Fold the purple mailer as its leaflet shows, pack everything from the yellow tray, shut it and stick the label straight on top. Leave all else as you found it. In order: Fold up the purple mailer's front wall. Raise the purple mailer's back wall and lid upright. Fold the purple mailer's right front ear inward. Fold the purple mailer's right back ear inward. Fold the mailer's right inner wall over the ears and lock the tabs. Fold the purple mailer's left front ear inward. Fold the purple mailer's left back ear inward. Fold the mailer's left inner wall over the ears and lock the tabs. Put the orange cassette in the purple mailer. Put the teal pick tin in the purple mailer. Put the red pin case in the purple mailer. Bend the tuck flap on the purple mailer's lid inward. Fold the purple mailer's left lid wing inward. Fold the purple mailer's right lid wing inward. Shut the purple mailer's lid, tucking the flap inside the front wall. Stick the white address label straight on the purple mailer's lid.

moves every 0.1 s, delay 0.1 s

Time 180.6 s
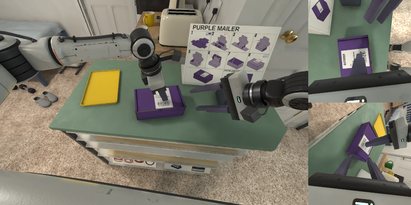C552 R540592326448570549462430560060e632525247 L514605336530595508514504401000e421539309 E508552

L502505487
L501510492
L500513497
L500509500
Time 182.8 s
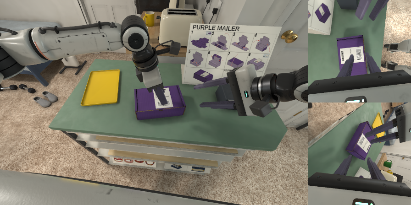C552 R543587326448570549462430560060e633524244 L509595331530595509515504401047e415535308 E508552

R506490501 L460487499502500499500e462493482
R506491501 L456486498501500499512
R505492501 L455485499501499499500
R504493500 L456486499501499500508
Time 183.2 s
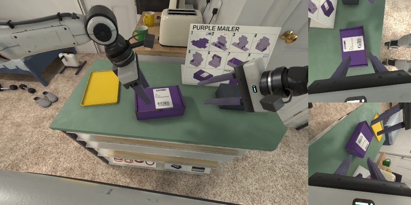C552 R546583327448570549462430560060e633523241 L493590331532594511515506401072e399533300 E508552

R504493501 L462487499501500500500
R504494501 L471490499
L483495499
hold
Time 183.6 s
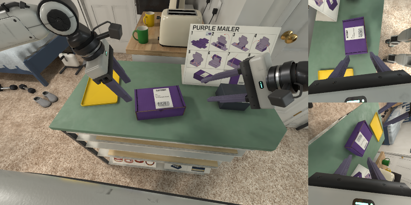C552 R547580327448570549462430560060e634523240 L476584331533593513516508402080e386532290 E508552

hold
hold
hold
hold
